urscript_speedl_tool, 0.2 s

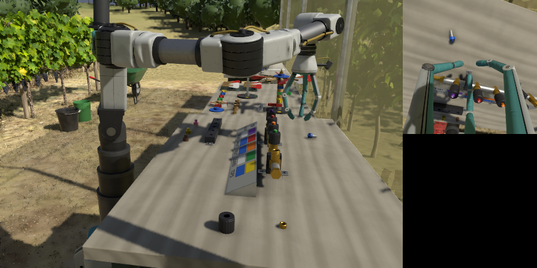R 335 283 1048, 0 100 0, -42 0 -91, 37, tips 0 -25 199, 22 12 200, -21 12 200. Base. Camera 387, 0 31 95, 100 0 0

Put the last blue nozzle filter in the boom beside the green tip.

speedl(in_tool([0.012, -0.027, 0.018, 0.00, 0.00, -0.70]), a=5)
rq_move(201)
set_thumb([0.000, 0.000, 0.000])
set_index([0.000, 0.000, 0.000])
set_middle([0.000, 0.000, 0.000])
set_base([0.000, 0.000, 0.00])
